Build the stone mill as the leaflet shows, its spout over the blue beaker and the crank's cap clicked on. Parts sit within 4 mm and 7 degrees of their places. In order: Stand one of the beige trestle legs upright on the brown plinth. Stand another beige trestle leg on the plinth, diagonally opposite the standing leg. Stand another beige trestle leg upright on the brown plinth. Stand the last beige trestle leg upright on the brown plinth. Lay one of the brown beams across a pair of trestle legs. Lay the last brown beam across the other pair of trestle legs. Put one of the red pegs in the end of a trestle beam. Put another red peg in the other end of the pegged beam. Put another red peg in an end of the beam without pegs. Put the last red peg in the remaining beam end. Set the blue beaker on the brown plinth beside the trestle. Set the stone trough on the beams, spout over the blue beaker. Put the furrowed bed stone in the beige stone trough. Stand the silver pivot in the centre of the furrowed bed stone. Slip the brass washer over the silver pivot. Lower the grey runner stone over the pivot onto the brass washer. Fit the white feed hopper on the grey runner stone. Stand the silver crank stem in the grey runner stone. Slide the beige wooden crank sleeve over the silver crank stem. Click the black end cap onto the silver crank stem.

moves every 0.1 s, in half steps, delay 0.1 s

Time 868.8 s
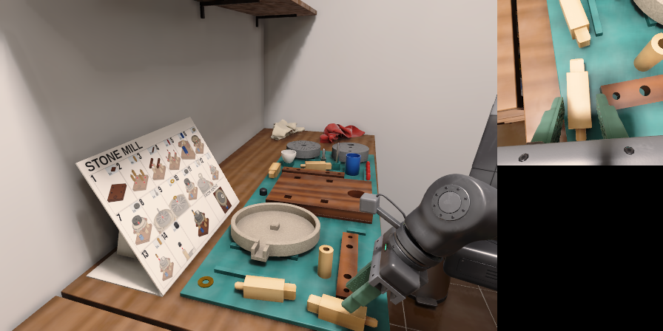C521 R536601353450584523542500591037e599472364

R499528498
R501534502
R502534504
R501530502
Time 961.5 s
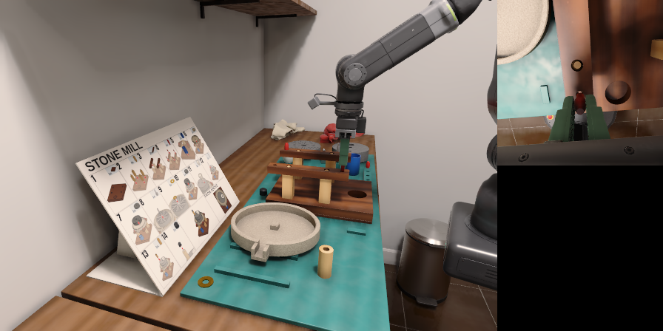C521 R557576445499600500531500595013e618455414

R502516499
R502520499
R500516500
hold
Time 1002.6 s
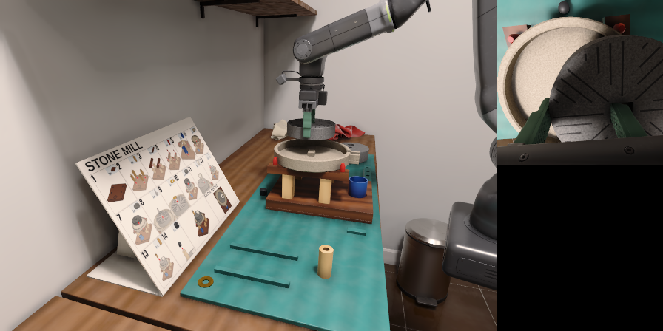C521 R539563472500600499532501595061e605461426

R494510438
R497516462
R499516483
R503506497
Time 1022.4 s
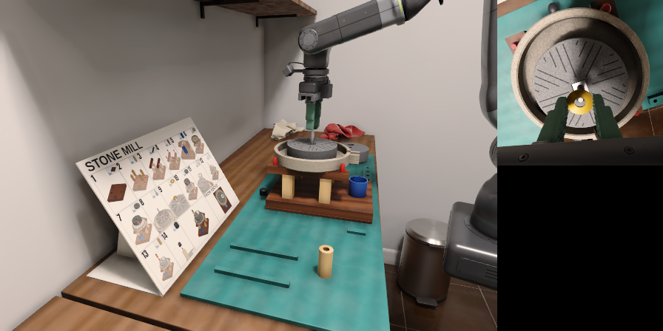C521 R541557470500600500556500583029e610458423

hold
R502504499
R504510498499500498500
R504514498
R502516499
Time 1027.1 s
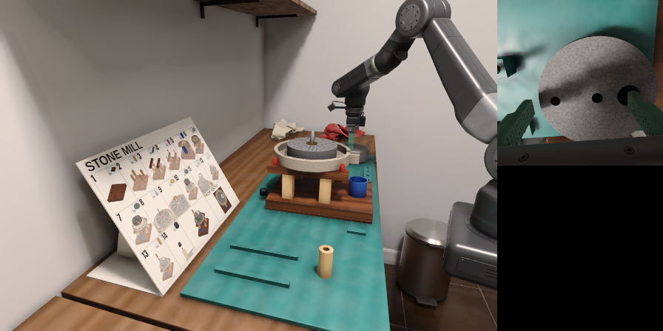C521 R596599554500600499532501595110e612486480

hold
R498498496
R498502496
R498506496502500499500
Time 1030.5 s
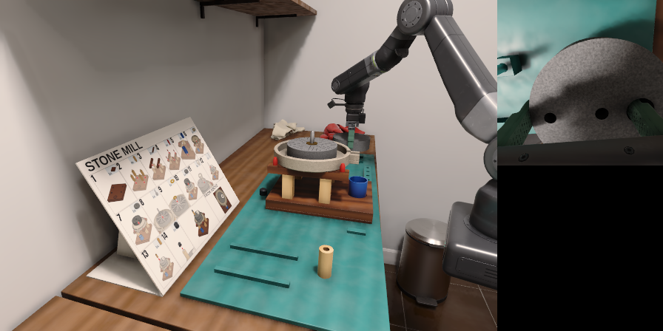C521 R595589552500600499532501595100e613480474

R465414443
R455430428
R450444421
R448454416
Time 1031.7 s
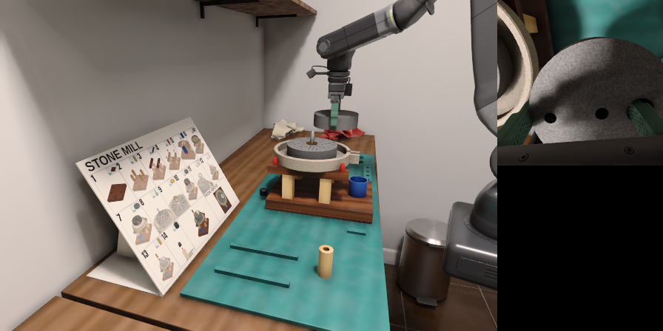C521 R565561505500600499532500595100e613460438

R445458415
R448458416
R448460416
R448462416
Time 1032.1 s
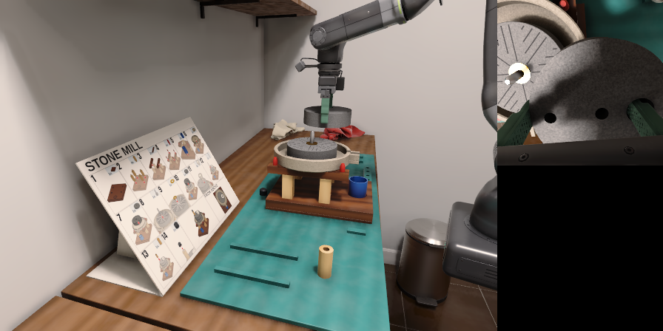C521 R553554487500600500532500595100e614458428

R447468420
R456482432
R466496445
R480508467
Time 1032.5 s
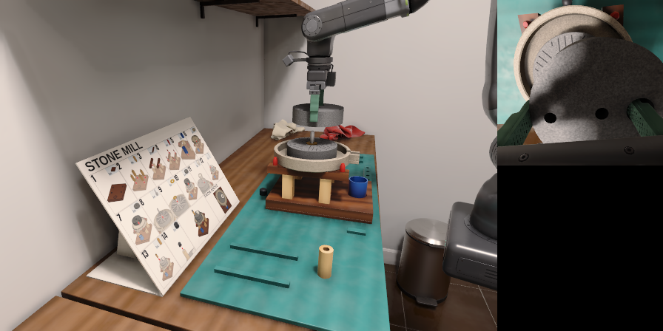C521 R542550470500600500532500595100e614457421

R491512484
R498504496
hold
R503488501
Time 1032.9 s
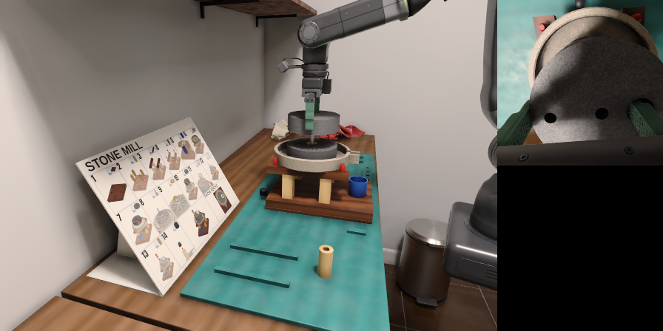C521 R539554465500600499532501595100e611457421

hold
hold
R503492501504500498500
R503494501
R503498501504502498500
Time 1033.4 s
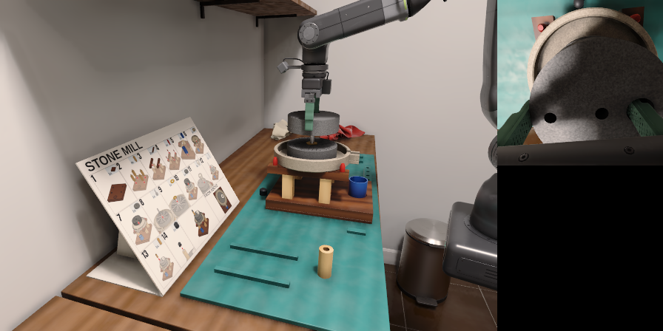C521 R539554465500600500532500595100e611457421

R503504501
R503516501
R502524499
R504526498
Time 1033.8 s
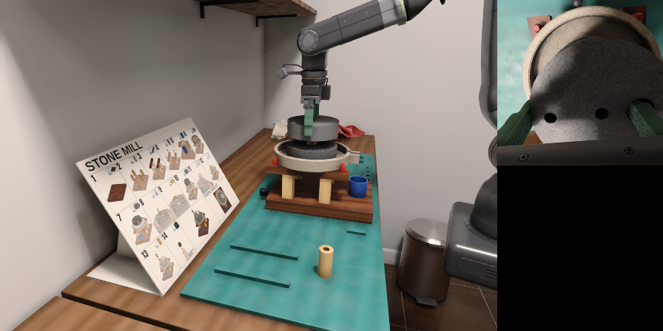C521 R539559465501600500533499595100e609458421

R504522498
R504510500
hold
hold
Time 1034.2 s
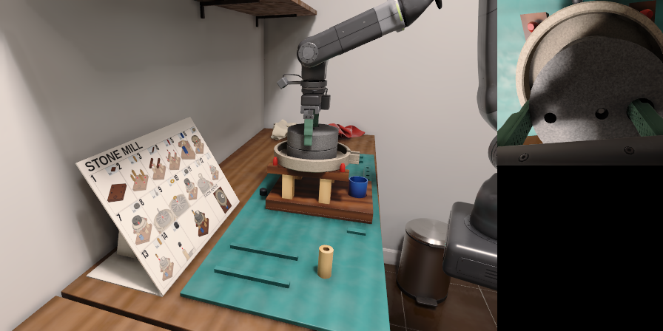C521 R539564465500600501532499595100e607459422

R503502501500500500510
R503502501500500500509
hold
hold
hold
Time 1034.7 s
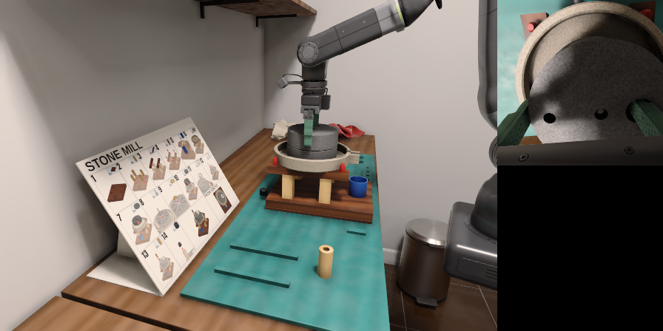C521 R539565466500600500533500595109e606459422

hold
R501492497
R502480499
R502464499
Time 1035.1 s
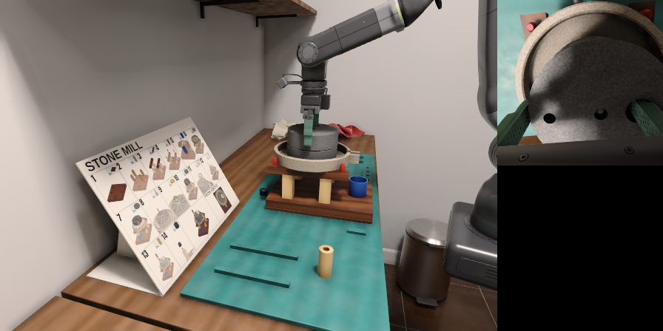C521 R539563465500600501533499595109e607459422

R504452498
R502448516
R498452548
R495468576500500500465
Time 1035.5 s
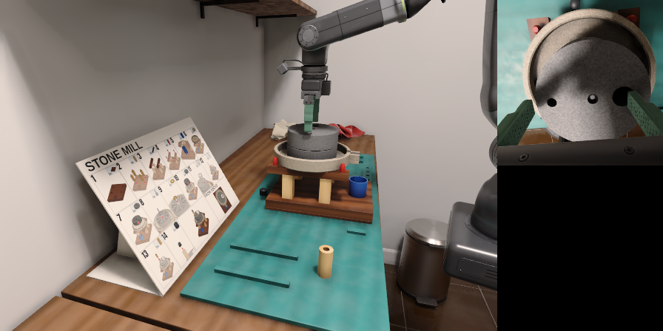C521 R539553470500600501532499595109e610458423

R494490594
R494504600
R494510600
R494510600
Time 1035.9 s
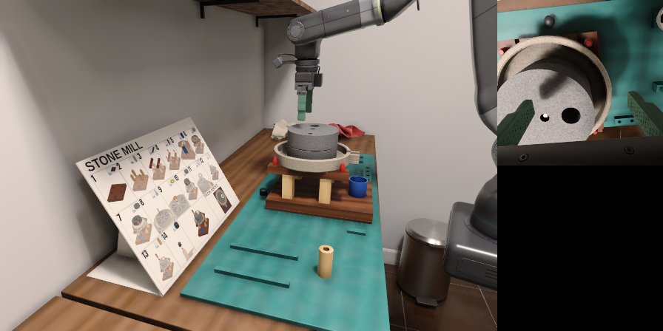C521 R537552488501600500532500595104e604462430

R496510599
R496510599
R493510598
R493512598500498500500
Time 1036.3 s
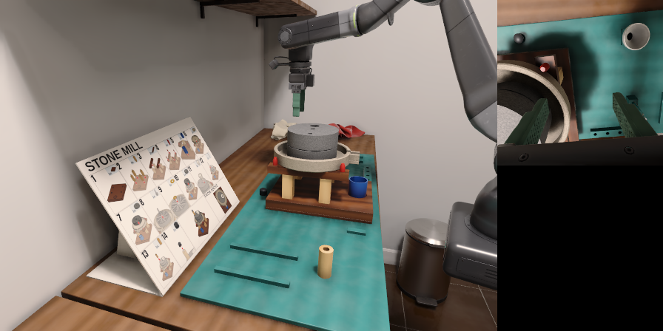C521 R535555513501600500532500595074e595472446

R493512598
R494518596
R495530591
R496550580
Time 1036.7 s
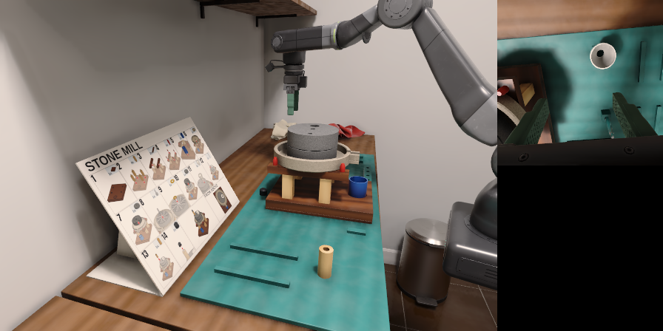C521 R534559532501600500531500595074e590481457

R497572560
R498586536
R499594513
R501594502
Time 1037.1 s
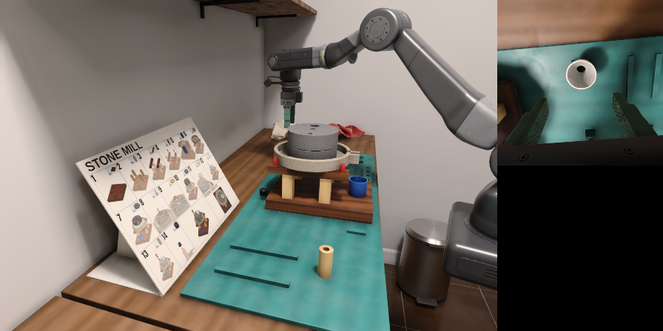C521 R533578544501600500531500595074e583495470

R502590499
R501576497501500502500
R501554497
R501530497
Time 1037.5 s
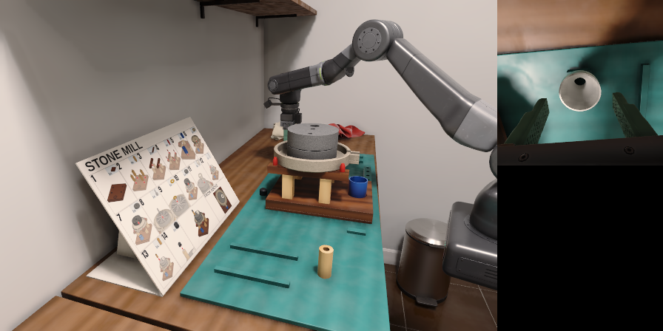C521 R533595544500600500531500595074e581500472

R501510497
hold
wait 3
R498498496
hold
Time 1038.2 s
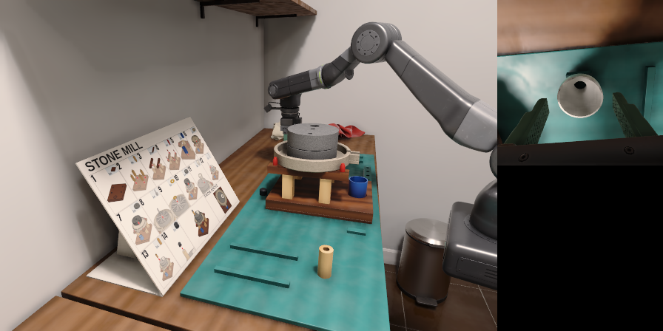C521 R533596544500600500531500595074e581501473

hold
hold
R504506498
R504516498
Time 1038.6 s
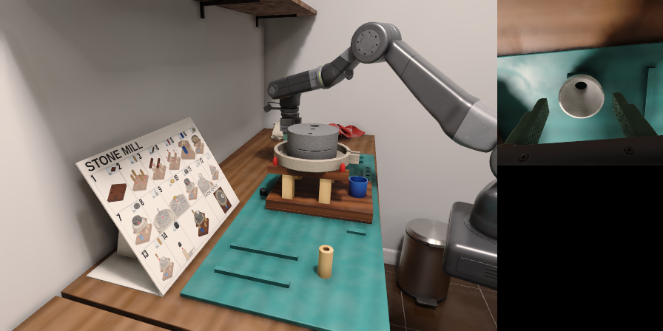C521 R533597543500600500531500595074e580501473

R502522499
R502522499
R501518497
R499514498
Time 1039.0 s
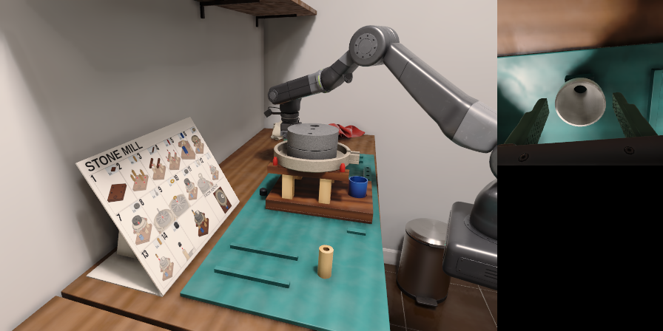C521 R533601544500600500531500595074e580503473

R499508498
hold
hold
R501498497500500500460
R501498497500500500460
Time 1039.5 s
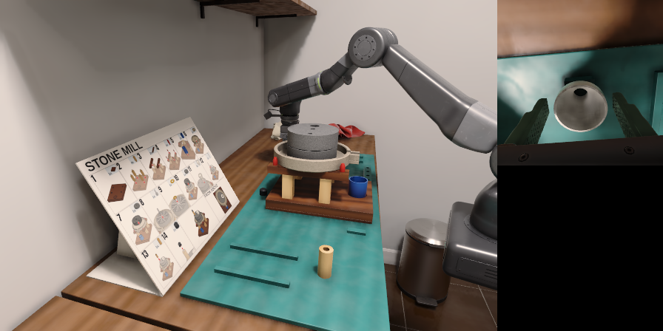C521 R533603544500600500531500595074e579504474

R502498499500500500460
hold
R501498497500500500460
R501498497500500500490
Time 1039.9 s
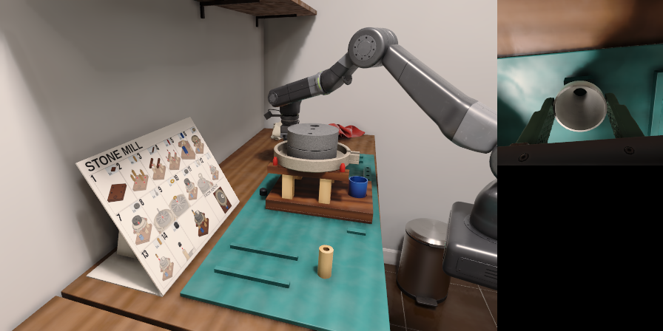C521 R533603544500600500531500595057e579504474

R501496497500500500490
R501488497500500500490
R501478497
R499470498
R501462497
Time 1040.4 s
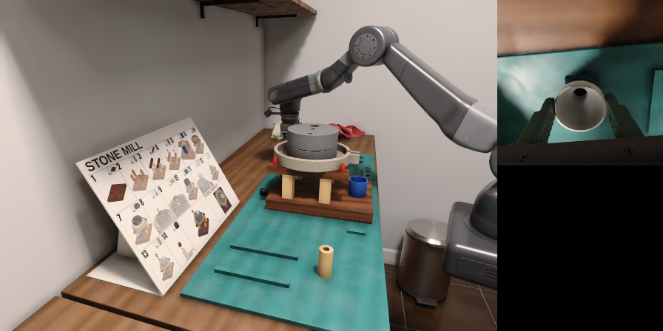C521 R533599544500600500531500595057e580502473

R502444488
R505428476
R508418456
R511416437
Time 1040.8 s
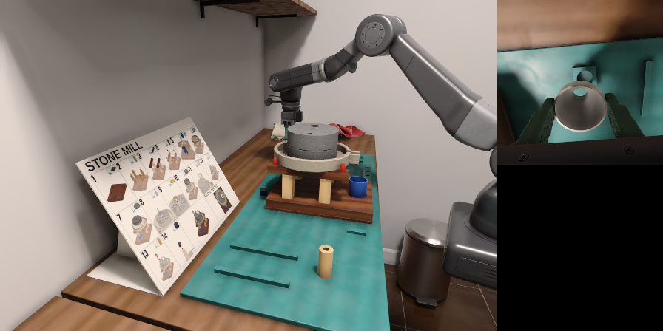C521 R534588540500600500531500595057e582496470

R512420424
R514426418
R515430416
R515430416
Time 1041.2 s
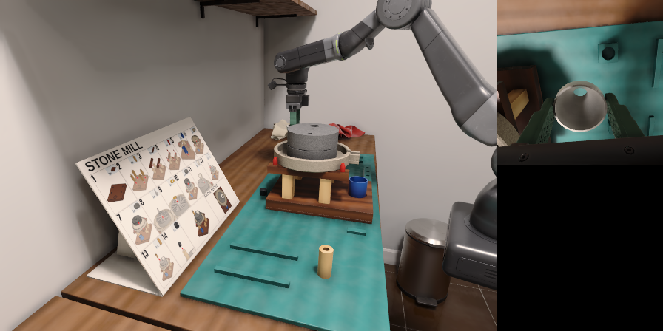C521 R536571524500600500531500595057e589481457

R515430416
R515430416500500500500
R515430416
R515430416
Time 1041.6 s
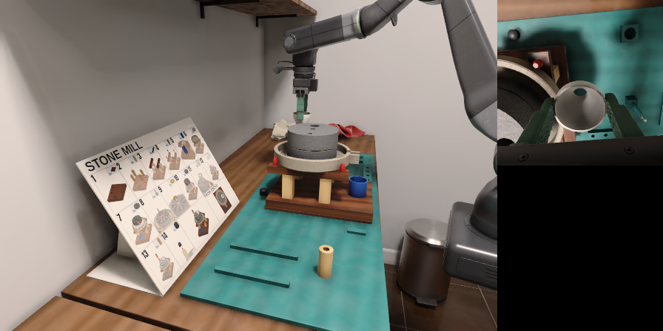C521 R539556506500600501532500595057e598468443

R515432416
R514438414
R515460416
R513486423
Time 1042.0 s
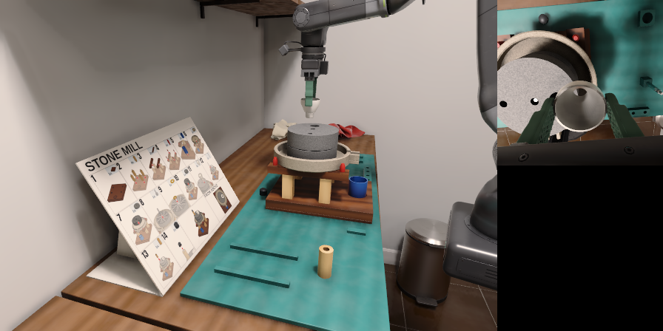C521 R543542486500600501531499595057e611459427

R509514449
R504528479
R502522495
R502508499
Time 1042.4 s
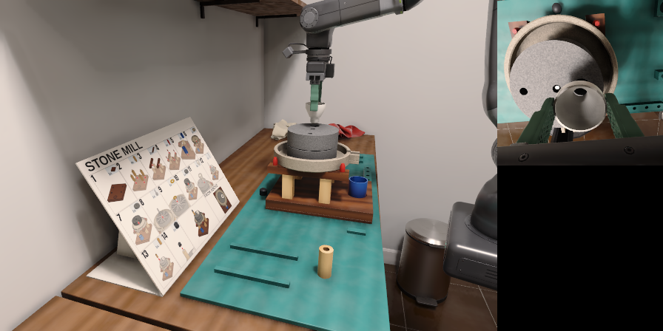C521 R544546479500600500532500595057e613457424

hold
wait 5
R503502503
R503506503501502502500
R503510501
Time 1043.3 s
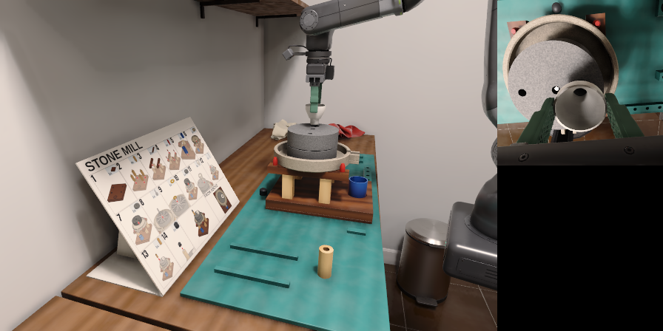C521 R544546479500600500531500595057e613458425

R502510499
R504514498
R504516498
R502516499
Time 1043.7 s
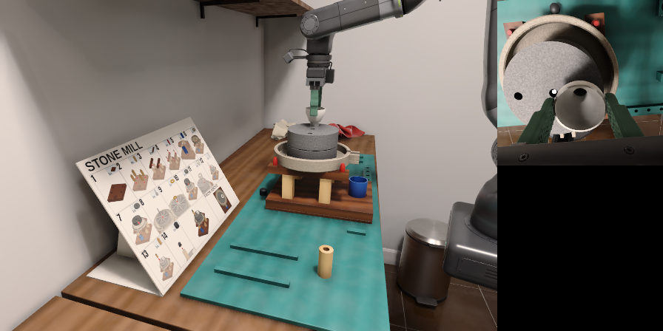C521 R544549479499600500532500595057e612458425

R500516500
R502510499
hold
hold
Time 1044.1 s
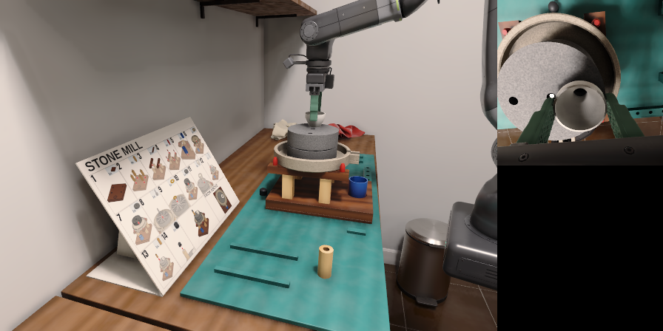C521 R544552480499600500532500595057e611458426

R502502499502500499511
hold
hold
hold
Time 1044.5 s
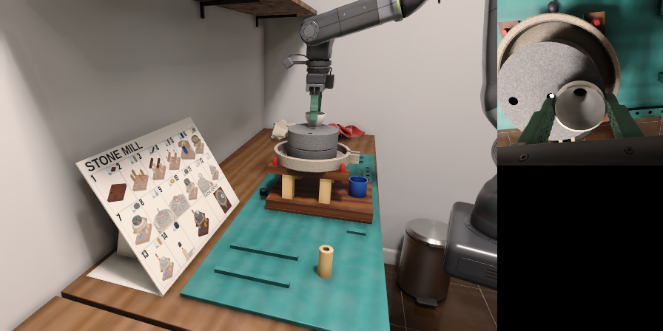C521 R544552480499600501532499595057e611458426

hold
hold
R501484497
R501460497
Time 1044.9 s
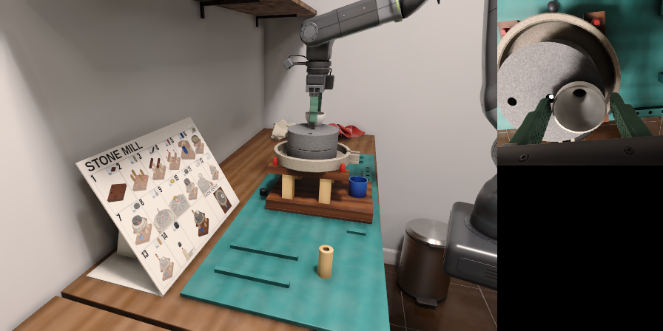C521 R544553480500600501532499595068e611458426

R508438508
R518426523
R530448542498500501461
R544498564
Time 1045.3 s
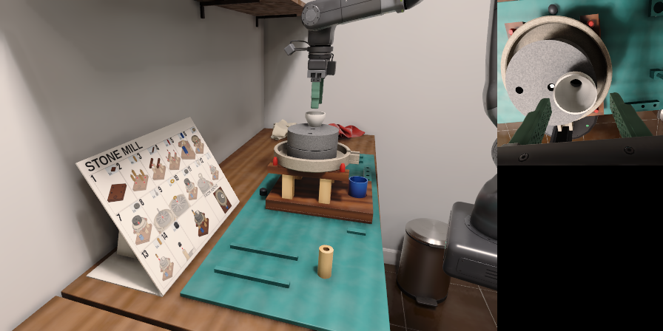C521 R546540483499600501532499595068e616457425

R551540576499500498500
R552558578
R550564574
R550564572
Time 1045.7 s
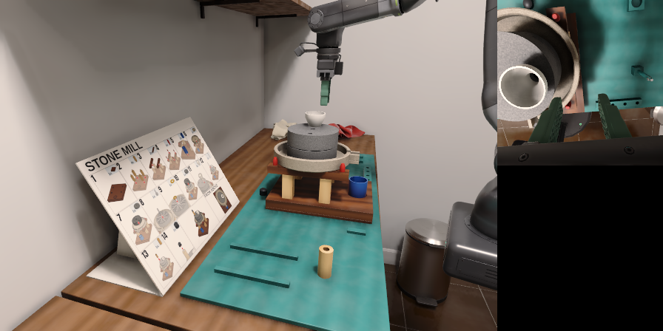C521 R555546497500600500532500595031e614458431

R550564572
R550564574
R550564572
R549564571
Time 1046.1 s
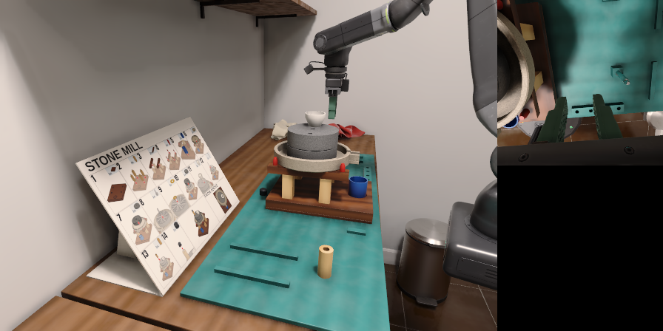C521 R567563515500600500532500595029e611464446

R545568566500498500500
R542572558
R530566542502500499500
R517550521
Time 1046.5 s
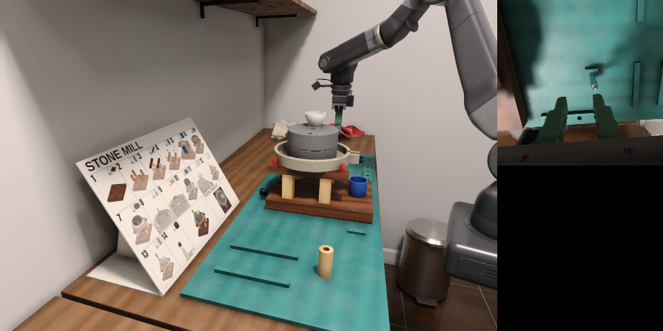C521 R576578529500600499531501595029e608471459

R507530506
R502512499
hold
R501498497
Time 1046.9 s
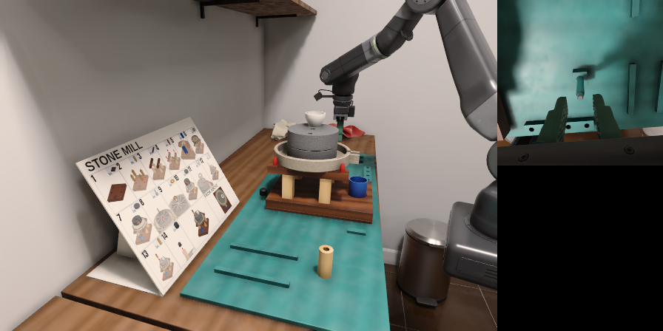C521 R578584531500600500532500595029e607473461

hold
R499504498
R499512498
R501524497
R501534497
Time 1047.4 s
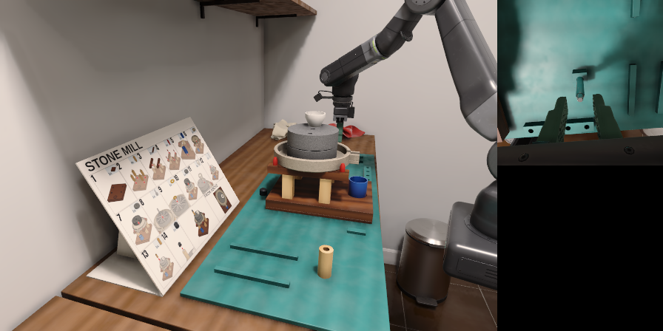C521 R578585531500600500532500595029e607473461

R501540497
R499540498
R501530497
R501514497
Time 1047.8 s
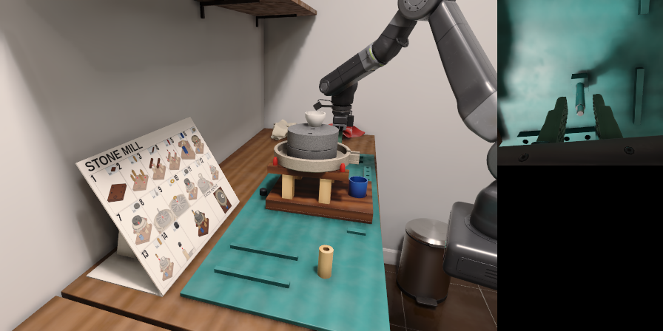C521 R578594531500600500532500595029e605476465

hold
hold
R499498498500500500471
hold
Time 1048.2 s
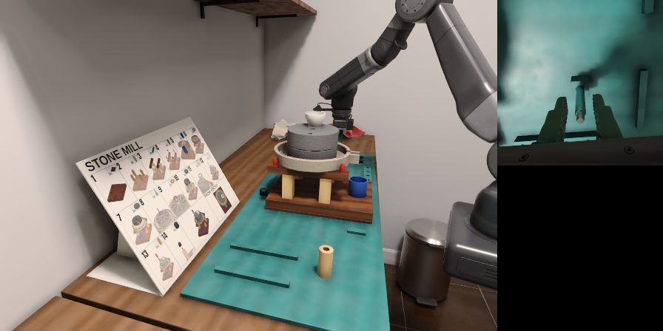C521 R578596531500600500532500595029e604477465

R501498497
hold
hold
hold
R501488497
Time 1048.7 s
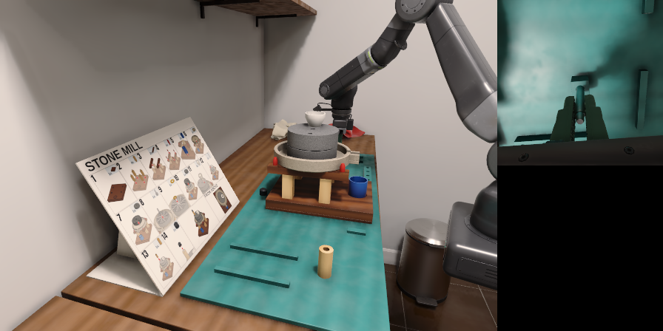C521 R578596531500600500532500595011e604477465

R501474497
R501460497
R501454497
R502442499
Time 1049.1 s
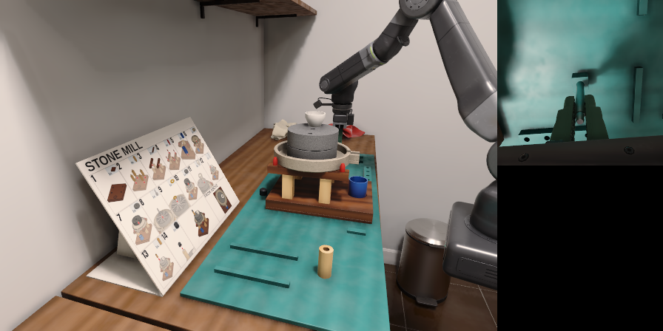C521 R578590531500600500532500595011e605475463

R500426500
R499412498
R499402498
R501394497
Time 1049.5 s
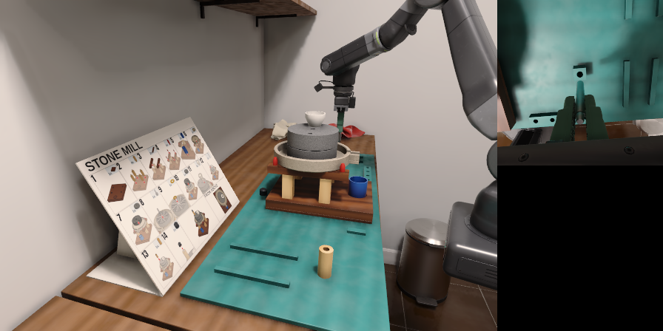C521 R578573531500600500532500595011e609470458

R501392497
R497394493
R492396486
R484404468
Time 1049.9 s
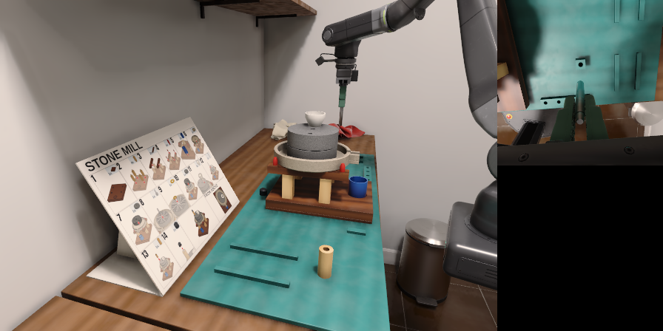C521 R577551531500600500532500595011e614465451

R473418446
R461436427
R454458415
R452472410
